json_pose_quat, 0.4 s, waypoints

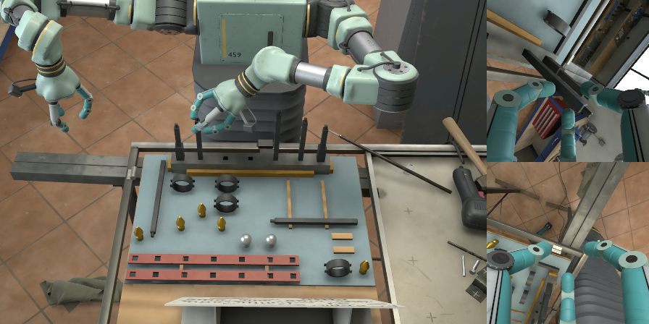R 376 -424 245, 0 0 -100, -99 10 0, 46, tips 0 -31 147, 27 16 147, -26 15 147. L 335 -120 191, 16 -71 -69, 89 -20 41, 37, tips 0 26 147, 23 -13 147, -23 -13 146. Base. Camera 1276 20 1186, -64 -2 -77, -4 100 0
{"right": {"position": [0.376, -0.424, 0.245], "rotation": [0.001, -0.669, 0.743, 0.001], "gripper": 0.046, "thumb": [0.000, -0.031, 0.147], "index": [0.027, 0.016, 0.147], "middle": [-0.026, 0.015, 0.147]}, "left": {"position": [0.335, -0.120, 0.191], "rotation": [0.368, 0.761, 0.515, -0.143], "gripper": 0.037, "thumb": [0.000, 0.026, 0.147], "index": [0.023, -0.013, 0.147], "middle": [-0.023, -0.013, 0.146]}, "base": [0.000, 0.000, 0.000]}

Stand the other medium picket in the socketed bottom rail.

{"right": {"rotation": [0.000, -0.670, 0.742, 0.001], "thumb": [0.000, -0.032, 0.147], "index": [0.026, 0.016, 0.147], "middle": [-0.026, 0.016, 0.147]}, "left": {"position": [0.348, -0.106, 0.236], "rotation": [0.345, 0.762, 0.530, -0.138], "gripper": 0.024, "thumb": [0.000, 0.017, 0.143], "index": [0.013, -0.007, 0.142], "middle": [-0.013, -0.007, 0.142]}}
